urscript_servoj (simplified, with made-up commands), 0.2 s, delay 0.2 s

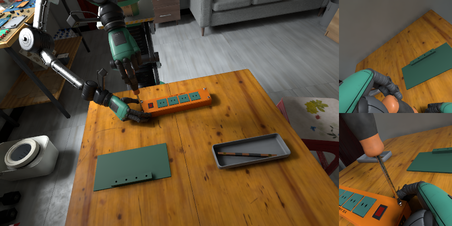R joints 40 35 -65 85 102 -19 4, 475 31 705, -23 80 -55, 96 27 -1, 68, tips 15 7 124, 24 92 125, 6 90 125, -10 43 56, -22 42 51. L joints 119 21 -117 109 63 -75 106, 506 24 897, 1 5 -100, -98 -20 -2, 24, tips 14 -27 124, 23 -65 125, 6 -67 126, -10 -43 56, -21 -38 54. Torso joints 218. Base. Camera 969 127 1237, -64 1 -77, 13 99 -10
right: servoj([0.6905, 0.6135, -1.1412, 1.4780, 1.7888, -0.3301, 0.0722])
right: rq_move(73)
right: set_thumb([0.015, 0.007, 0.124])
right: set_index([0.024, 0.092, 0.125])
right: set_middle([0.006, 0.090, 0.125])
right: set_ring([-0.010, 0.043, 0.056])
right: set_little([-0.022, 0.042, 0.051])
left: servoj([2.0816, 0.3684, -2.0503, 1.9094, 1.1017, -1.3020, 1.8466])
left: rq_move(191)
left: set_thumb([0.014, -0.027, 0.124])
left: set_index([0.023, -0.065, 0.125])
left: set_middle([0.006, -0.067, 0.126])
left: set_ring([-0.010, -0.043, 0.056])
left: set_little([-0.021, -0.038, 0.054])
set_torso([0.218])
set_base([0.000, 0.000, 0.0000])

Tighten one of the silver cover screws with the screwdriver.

right: servoj([0.6859, 0.6074, -1.1334, 1.4677, 1.8003, -0.3418, 0.0538])
right: rq_move(112)
right: set_thumb([0.015, 0.036, 0.121])
right: set_index([0.023, 0.076, 0.125])
right: set_middle([0.006, 0.075, 0.123])
right: set_little([-0.021, 0.042, 0.051])
left: servoj([2.1219, 0.6095, -2.1428, 1.9784, 1.1340, -0.6959, 1.0037])
left: rq_move(230)
left: set_thumb([0.017, -0.054, 0.115])
left: set_index([0.022, -0.054, 0.121])
left: set_middle([0.006, -0.052, 0.120])
left: set_ring([-0.011, -0.043, 0.055])
left: set_little([-0.020, -0.038, 0.054])
set_torso([0.219])
set_base([0.000, 0.000, 0.0001])
